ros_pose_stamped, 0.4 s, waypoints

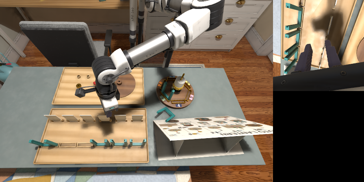R 812 -82 983, 17 -7 -98, -77 -63 -9, 28. Base. Camera 995 74 1509, -50 -10 -86, -24 97 2
pose: {position: {x: 0.8124, y: -0.0820, z: 0.9831}, orientation: {x: -0.897, y: 0.431, z: -0.095, w: 0.005}}
gripper: {position: 0.0284}
base: {forward: 0.0000, left: 0.0000, turn_left: 0.000}

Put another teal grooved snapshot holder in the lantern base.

pose: {position: {x: 0.8713, y: -0.1599, z: 0.9800}, orientation: {x: -0.955, y: 0.243, z: -0.162, w: 0.047}}
base: {forward: -0.0001, left: 0.0001, turn_left: 0.000}
